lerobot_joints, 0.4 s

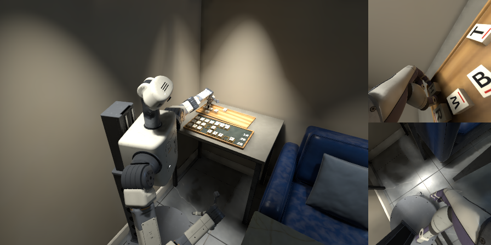R joints 15 29 -52 109 51 -84 54, 285 -30 623, -74 26 -62, 68 25 -69, 96, tips 15 -12 123, 21 106 124, 4 106 125, -13 107 122, -28 104 102. L joints 5 72 34 20 26 -40 -5, 169 998 786, -33 26 -91, -43 -90 -10, 17, tips 15 -25 124, 15 -69 126, 6 -43 74, -10 -40 66, -22 -39 60. Torso joints 594. Base. Camera 371 -681 1672, -21 81 -54, 97 24 -2
{"right_j1.pos": 15.4, "right_j2.pos": 28.9, "right_j3.pos": -52.1, "right_j4.pos": 108.9, "right_j5.pos": 51.0, "right_j6.pos": -83.5, "right_j7.pos": 53.7, "right_grip.pos": 100, "right_thumb_x.pos": 14.9, "right_thumb_y.pos": -12.0, "right_thumb_z.pos": 123.1, "right_index_x.pos": 21.1, "right_index_y.pos": 105.6, "right_index_z.pos": 124.2, "right_middle_x.pos": 3.9, "right_middle_y.pos": 106.3, "right_middle_z.pos": 125.3, "right_ring_x.pos": -12.5, "right_ring_y.pos": 106.7, "right_ring_z.pos": 121.6, "right_little_x.pos": -28.2, "right_little_y.pos": 104.4, "right_little_z.pos": 102.2, "left_j1.pos": 5.4, "left_j2.pos": 71.7, "left_j3.pos": 33.6, "left_j4.pos": 20.3, "left_j5.pos": 26.5, "left_j6.pos": -40.2, "left_j7.pos": -4.6, "left_grip.pos": 17, "left_thumb_x.pos": 15.2, "left_thumb_y.pos": -24.7, "left_thumb_z.pos": 124.3, "left_index_x.pos": 15.4, "left_index_y.pos": -69.1, "left_index_z.pos": 125.5, "left_middle_x.pos": 6.3, "left_middle_y.pos": -43.2, "left_middle_z.pos": 74.1, "left_ring_x.pos": -10.1, "left_ring_y.pos": -40.4, "left_ring_z.pos": 66.2, "left_little_x.pos": -21.7, "left_little_y.pos": -38.7, "left_little_z.pos": 59.6, "t1.pos": 593.6, "forward.pos": 0.0, "left.pos": 0.0, "turn_left.pos": 0.0}

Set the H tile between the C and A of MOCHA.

{"right_j1.pos": 15.4, "right_j2.pos": 28.9, "right_j3.pos": -52.1, "right_j4.pos": 108.9, "right_j5.pos": 51.0, "right_j6.pos": -83.5, "right_j7.pos": 53.7, "right_grip.pos": 100, "right_thumb_x.pos": 14.9, "right_thumb_y.pos": -12.0, "right_thumb_z.pos": 123.1, "right_index_x.pos": 21.1, "right_index_y.pos": 105.6, "right_index_z.pos": 124.2, "right_middle_x.pos": 3.9, "right_middle_y.pos": 106.3, "right_middle_z.pos": 125.3, "right_ring_x.pos": -12.6, "right_ring_y.pos": 106.7, "right_ring_z.pos": 121.6, "right_little_x.pos": -28.2, "right_little_y.pos": 104.3, "right_little_z.pos": 102.2, "left_j1.pos": 6.6, "left_j2.pos": 71.7, "left_j3.pos": 32.8, "left_j4.pos": 19.5, "left_j5.pos": 26.2, "left_j6.pos": -39.7, "left_j7.pos": -4.8, "left_grip.pos": 13, "left_thumb_x.pos": 16.0, "left_thumb_y.pos": -26.7, "left_thumb_z.pos": 124.0, "left_index_x.pos": 15.3, "left_index_y.pos": -66.4, "left_index_z.pos": 125.3, "left_middle_x.pos": 6.3, "left_middle_y.pos": -44.2, "left_middle_z.pos": 74.1, "left_ring_x.pos": -10.1, "left_ring_y.pos": -39.4, "left_ring_z.pos": 66.2, "left_little_x.pos": -20.7, "left_little_y.pos": -38.7, "left_little_z.pos": 59.6, "t1.pos": 593.6, "forward.pos": 0.1, "left.pos": 0.0, "turn_left.pos": 0.0}
